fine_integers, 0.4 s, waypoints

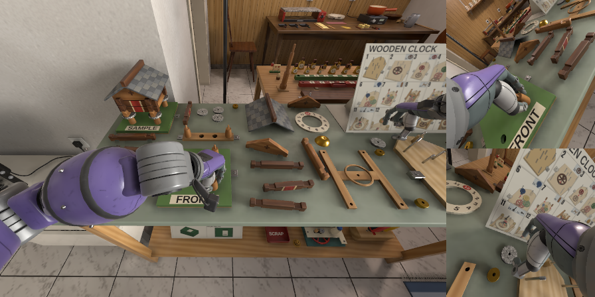R 609 -566 59, 0 0 -100, 97 -23 0, 36, tips 15 12 112, 16 82 113, 6 44 75, -10 40 66. L 417 27 45, 3 1 -100, -88 48 -2, 15, tips 15 -30 124, 23 -61 126, 6 -61 125, -10 -43 56. Base. Head 0 48. Camera 185 0 440, 67 0 -74, 0 -100 0
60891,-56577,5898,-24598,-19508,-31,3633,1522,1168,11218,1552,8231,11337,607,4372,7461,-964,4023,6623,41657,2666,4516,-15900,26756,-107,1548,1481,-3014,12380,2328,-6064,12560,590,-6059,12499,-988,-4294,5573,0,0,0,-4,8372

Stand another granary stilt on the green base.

60915,-56539,5907,-24598,-19508,-32,3649,1490,1159,11223,1550,8233,11332,626,4383,7465,-966,4023,6615,41639,2664,3824,-15898,26759,-105,1641,1445,-2891,12380,2329,-6168,12552,588,-6165,12500,-986,-4298,5566,-43,36,3,-12,8365
